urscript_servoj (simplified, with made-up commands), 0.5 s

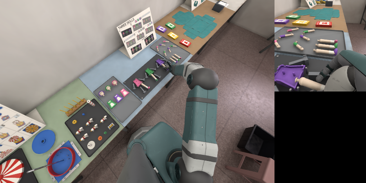R joints -45 63 80 -8 60, 546 537 842, -12 61 -78, 99 1 -15, 12, tips 15 29 124, 15 66 126, 6 45 67. Torso joints 673. Base. Head 53 66. Camera -24 221 1601, 24 33 -91, 80 -60 0
servoj([-0.7836, 1.1058, 1.3946, -0.1364, 1.0428])
rq_move(223)
set_thumb([0.015, 0.029, 0.124])
set_index([0.015, 0.066, 0.126])
set_middle([0.006, 0.045, 0.067])
set_torso([0.673])
set_base([0.000, 0.000, 0.0000])
set_head([0.9297, 1.1509])

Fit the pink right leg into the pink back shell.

servoj([-0.7908, 0.9871, 1.5073, -0.1402, 1.0397])
set_thumb([0.015, 0.028, 0.124])
set_index([0.015, 0.066, 0.125])
set_middle([0.006, 0.044, 0.071])
set_head([0.9285, 1.1503])
